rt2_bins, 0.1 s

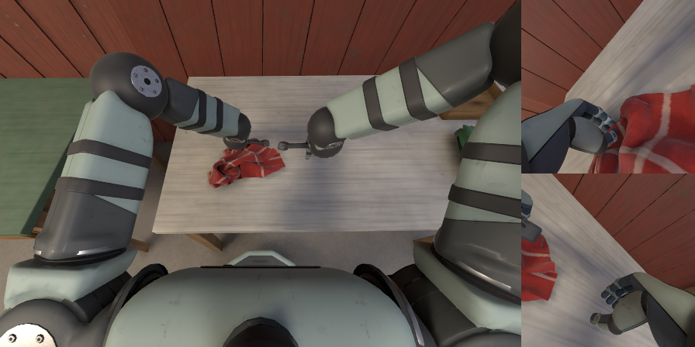R 461 -147 911, 0 0 -100, 96 -29 0, 26, tips 12 20 105, 18 59 105, 3 59 105, -10 59 102. L 557 72 811, 2 0 -100, -98 -18 -2, 0, tips 13 -37 101, 17 -49 103, 3 -51 103, -10 -50 102. Base. Head 0 62. Camera 119 0 1412, 47 0 -88, 0 -100 0

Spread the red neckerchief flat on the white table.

0 128 128 128 128 128 128 174 128 128 128 128 128 128 128 128 128 128 128 128 127 128 128 128 128 128 255 128 128 128 128 128 128 128 128 128 128 129 128 128 128 128 128 128
